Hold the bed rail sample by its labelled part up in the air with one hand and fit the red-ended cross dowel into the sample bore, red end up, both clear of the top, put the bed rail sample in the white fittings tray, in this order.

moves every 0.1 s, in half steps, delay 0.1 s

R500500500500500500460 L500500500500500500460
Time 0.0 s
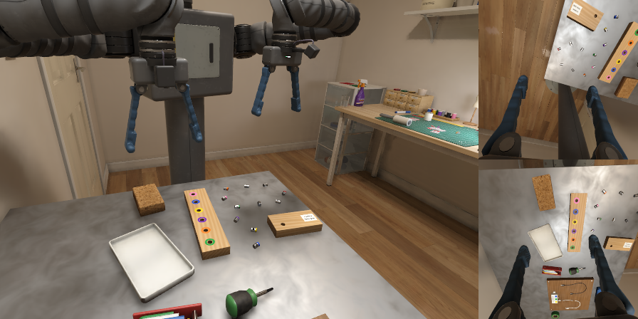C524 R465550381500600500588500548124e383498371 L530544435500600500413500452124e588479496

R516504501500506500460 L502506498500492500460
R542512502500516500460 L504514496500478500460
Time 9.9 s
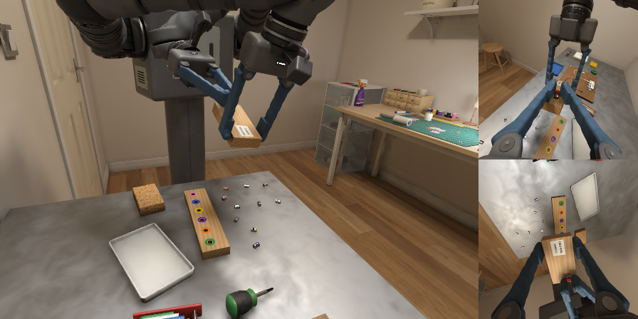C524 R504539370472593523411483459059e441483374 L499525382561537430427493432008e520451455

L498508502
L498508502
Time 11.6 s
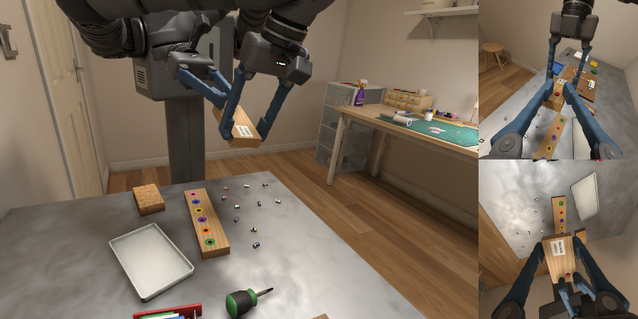C524 R504539370472593523411483459059e441484374 L498526383561537430427493432020e519452454

R469536477498496494500 L476404553
R444560461497492488500 L480406551e488422555
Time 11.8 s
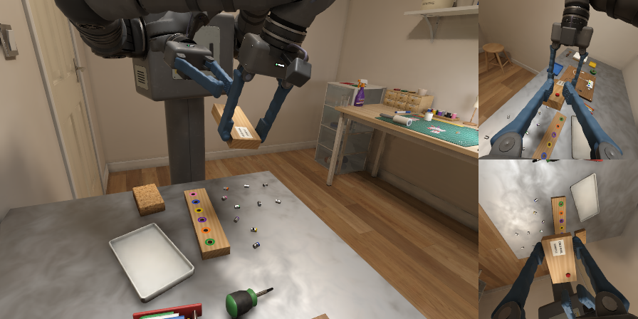C524 R503540369472593523411483458059e441484374 L496519387561537430427493432020e519449456

R426578451493488484500 L482422543
R412590446491484480500 L489450528
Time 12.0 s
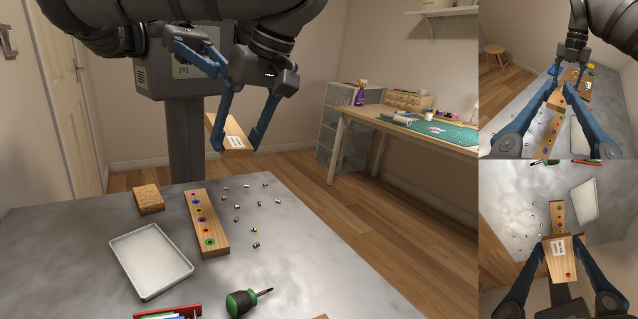C524 R499545366474594521411486456059e436487372 L494512391561537430427493433020e519443460

R408592446489482477500
R408594448489480477500 L500490506
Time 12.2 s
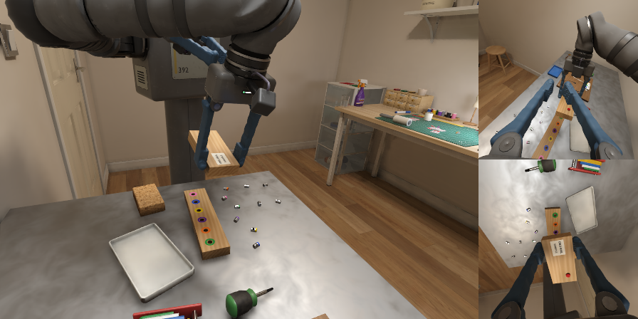C524 R492552362479596517413489453059e427492369 L493508393561537430427493433020e518438464

R408594450487480477500
R410598454487480477500
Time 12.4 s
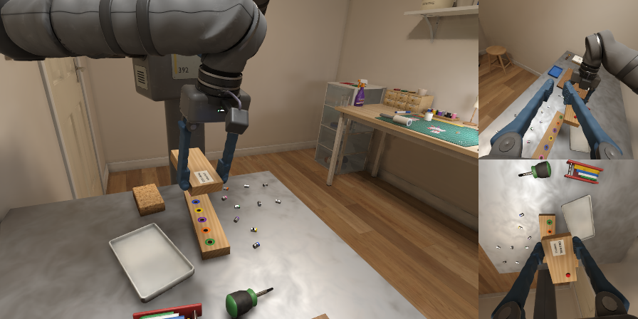C524 R485560358484598513415493448059e416497367 L493507393561537430427493432020e518437465

R410602456485480479500 L500500500
R416606460487480479500
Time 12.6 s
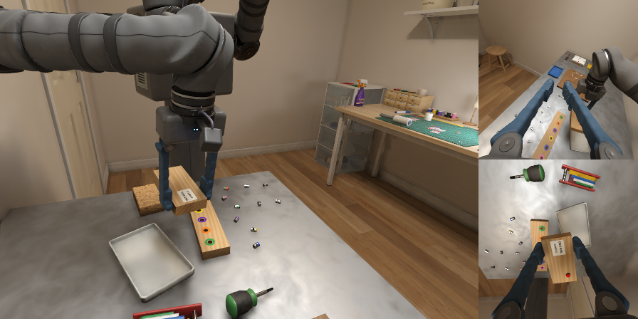C524 R478568354490599509417496444059e406502367 L493507394561537430427493432020e518437465

R426610465487482481500
R445600474491486486500
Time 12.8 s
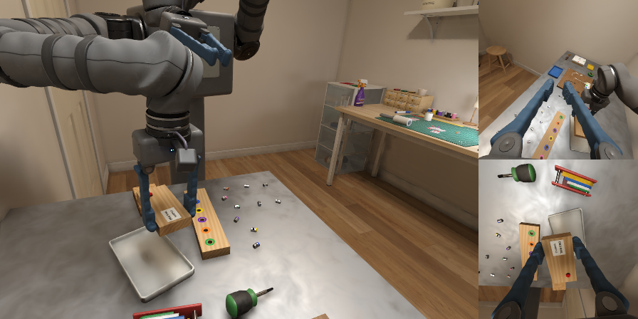C524 R471576351495600505421499439059e396507369 L493507394561536430427493432020e518437465

R463584482492492492500
R480554491496496496500
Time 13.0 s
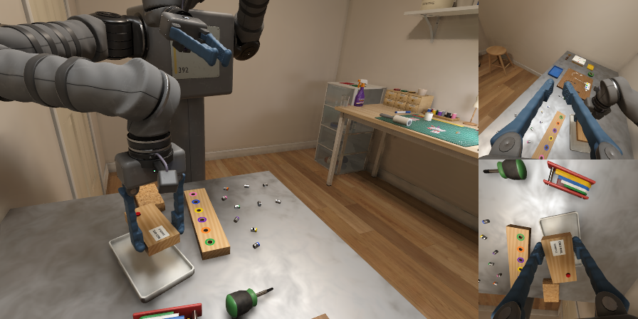C524 R466585348499600502423500436059e389511370 L493507393561536430427493432020e518437465

hold
hold
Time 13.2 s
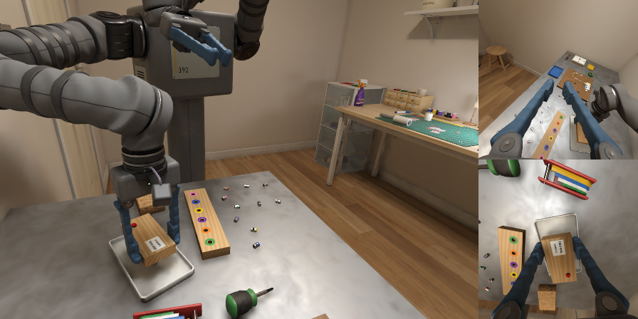C524 R465589348500600501424500436059e386513371 L493507393561537430427493432020e518437465

hold
hold
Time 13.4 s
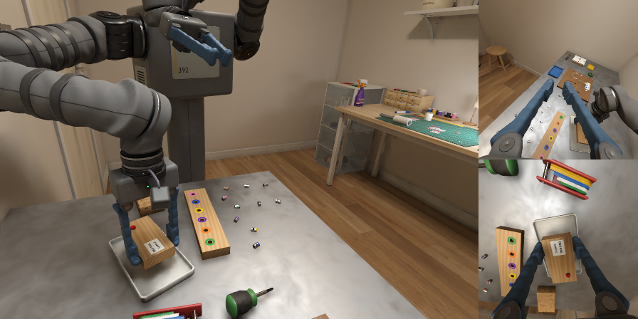C524 R465590348500600500424500435059e386514372 L493507394561536430427493432020e518437465

R504510498500498500500
R508520496
R508534496
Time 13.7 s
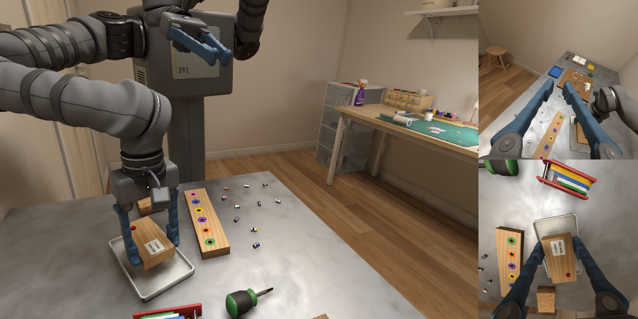C524 R465590348500600500424500435059e386514372 L493507394561536430427493432020e518437465

R504540496
R500538498
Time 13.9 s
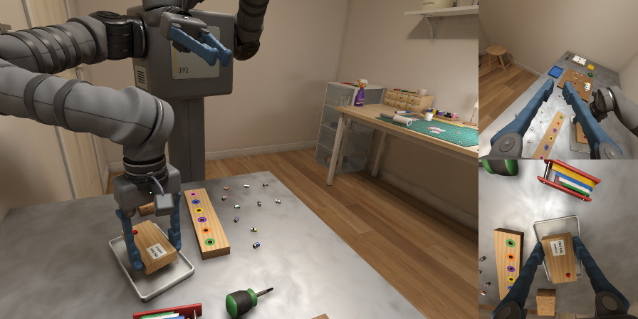C524 R466593347500600500424500435059e387515372 L493507394561536430427493432020e518437465

R500532500
R502522500
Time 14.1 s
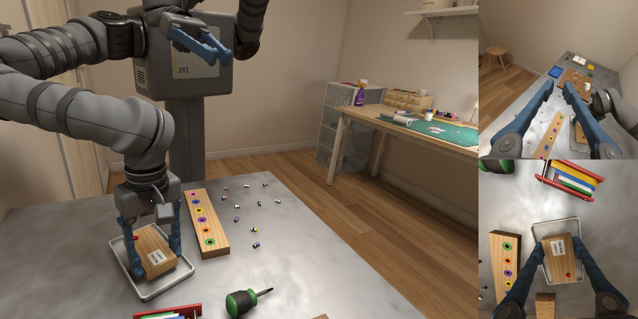C524 R466596347500600500424500435059e387517372 L493507393561536430427493432020e518437465

R500514500
R500508500
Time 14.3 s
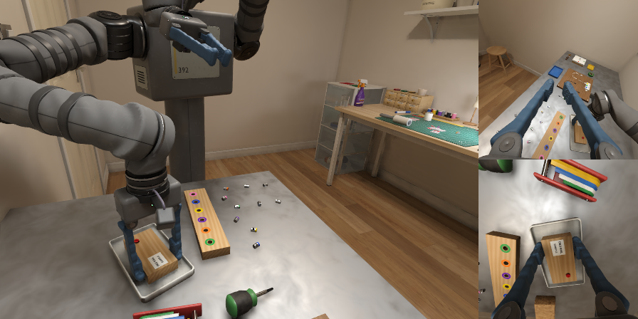C524 R466598347500600500424500435059e387517372 L493507394561536430427493432020e518437465

hold
hold
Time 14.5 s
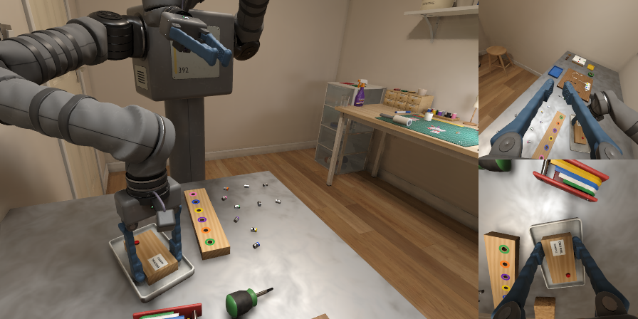C524 R466599347500600500424500435059e388518372 L493507394561536430427493432020e518437465

hold
R500500500498500500510
R500500500498500500507
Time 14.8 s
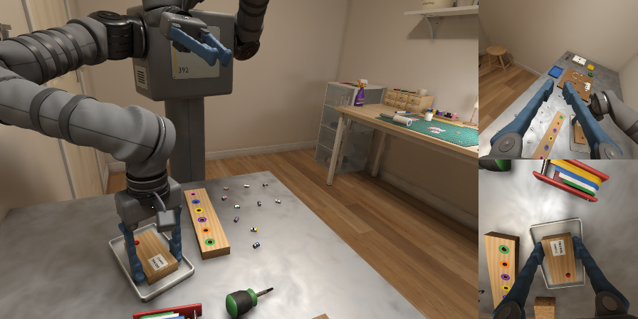C524 R466599347500600500424500435059e388518372 L493507394561536430427493432020e518437465

hold
hold
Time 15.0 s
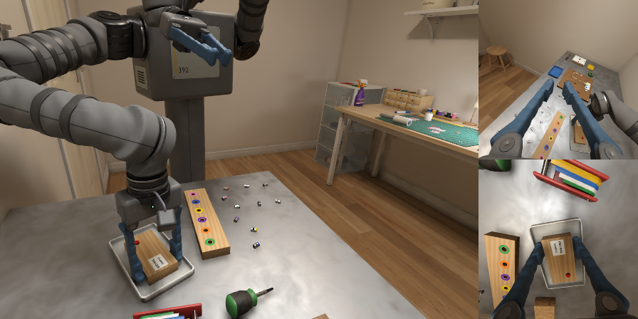C524 R466599347500600500424500435067e388518372 L493507394561536430427493432020e518437465

hold
hold
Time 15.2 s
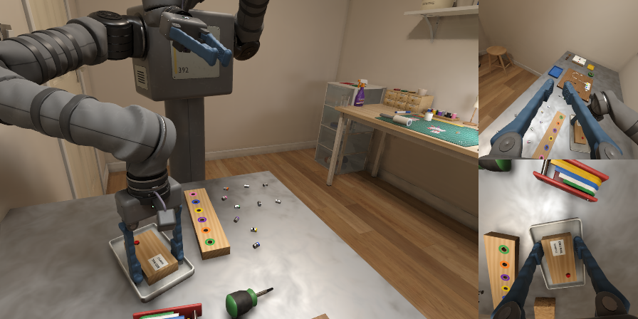C524 R466599347500600500424500435066e388518372 L493507394561536430427493432020e518437465

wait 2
R500486500
R500468500
R500434500
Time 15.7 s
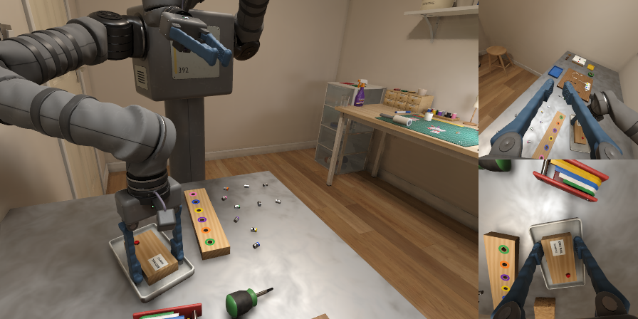C524 R466598347500600500424500435066e388518372 L493507394561536430427493432020e518437465

R500408500
R500390500
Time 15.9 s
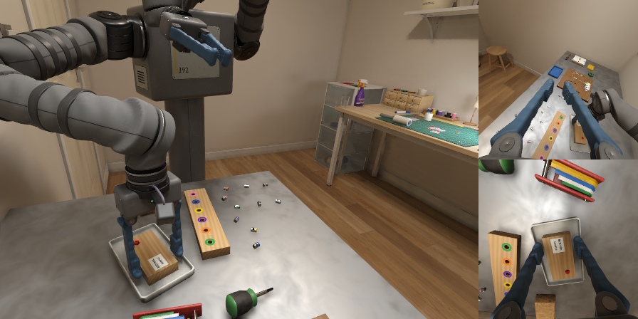C524 R466595347500600500424500435066e387516372 L493507394561536430427493432020e518437465

R500392500502500500500
R500422502
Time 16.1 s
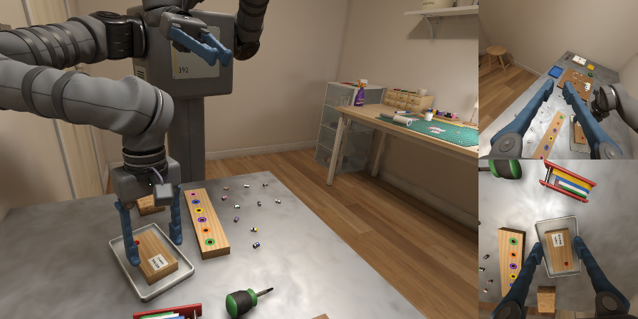C524 R466586347500600499424500435066e386512371 L493507394561536430427493432020e518437465

R500456500
hold
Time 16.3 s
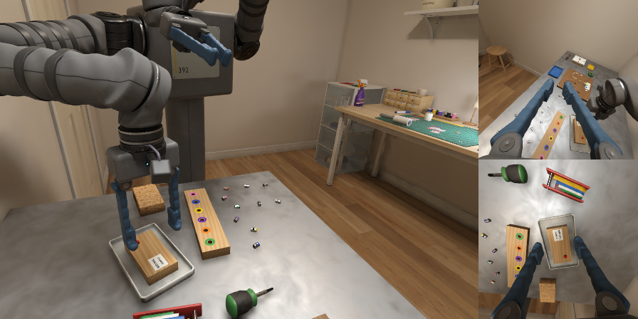C524 R466578347500600500424500435066e386509371 L493507394561536430427493432020e518437465

R500496500
hold
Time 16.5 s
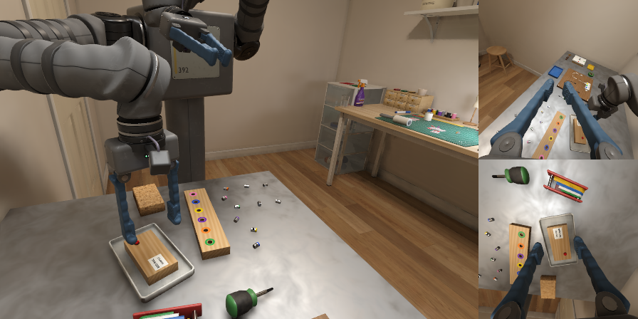C524 R466576347500600500424500435066e386508371 L493507394561536430427493432020e518437465

hold
hold
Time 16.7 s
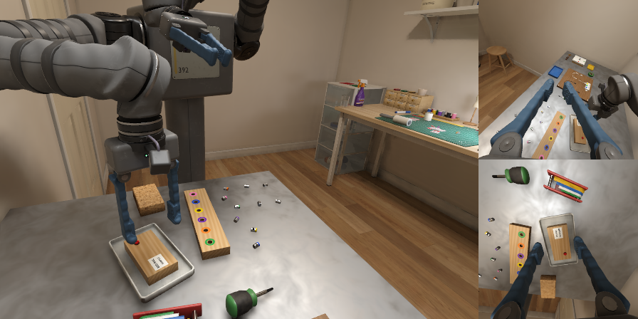C524 R466576347500600500424500435066e386508371 L493507394561536430427493432020e518437465

hold
hold
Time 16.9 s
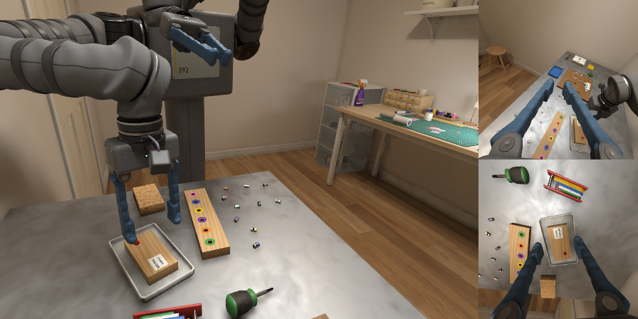C524 R466576347500600500424500435066e386508371 L493507394561536430427493432020e518437465

hold
hold
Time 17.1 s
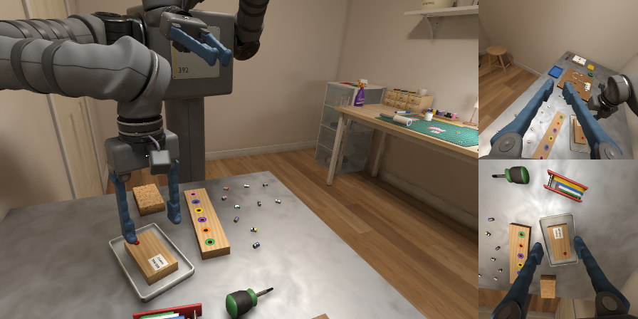C524 R466576347500600500424500435066e386508371 L493507394561536430427493432020e518437465

hold
hold
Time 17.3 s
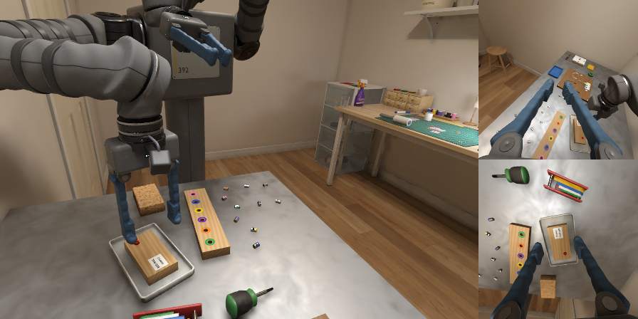C524 R466576347500600500424500435066e386508371 L493507394561536430427493432020e518437465

done
